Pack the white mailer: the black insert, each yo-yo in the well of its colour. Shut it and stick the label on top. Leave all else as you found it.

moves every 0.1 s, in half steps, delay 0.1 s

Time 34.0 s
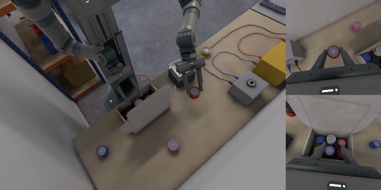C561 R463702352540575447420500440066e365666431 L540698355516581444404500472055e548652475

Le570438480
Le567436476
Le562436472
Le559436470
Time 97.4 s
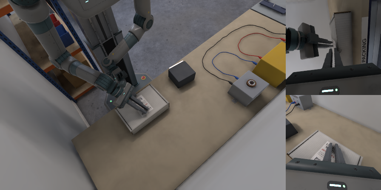C561 R477711339568566468457500410012e361670409 L460709362559518421490598514008e478674472

R492486512 L548460583498500503540
R483480525 L560458579498498511540
R476480535 L558460568496498519540
R472492541 L548464550494496530532
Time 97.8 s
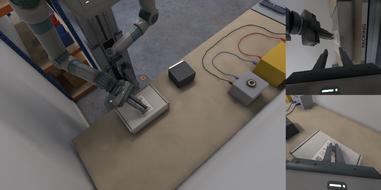C561 R475710341567567468457501410012e361670410 L467704374558520421486598514048e486673484

R472506537e474486538 L542470534491496538500
R480518525e483490529 L536474522491494545500
R490524515 L532476517492494548500
R496524507 L531476514491494549500
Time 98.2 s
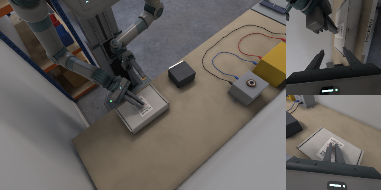C561 R471711346567567468457500410012e357668415 L474699380555529421466593510080e494671493

R498518503 L533478515491494549500e549484531
L531476514491496549500
L531476514491496549500
R497512501 L531476511491496549500
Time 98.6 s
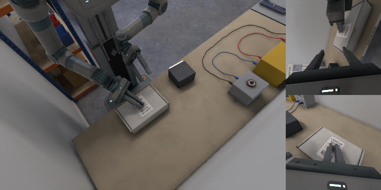C561 R471711346568565467457500410012e356667416 L479696383548539421441581504080e501668498

R496506502 L530476513491494549500
R495496504 L528476512492494548500
R492486509 L525476512494496544500
R485480522 L520480509495498535500
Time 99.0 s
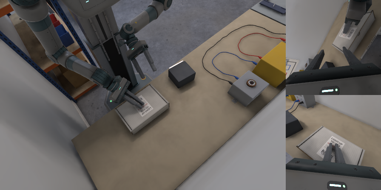C561 R471711347568566468457500410012e356667417 L483692385538547420422562499080e509665504

R478478533 L514484507495498525500
R470490540 L507490504497498515500
R470502540
R477516530
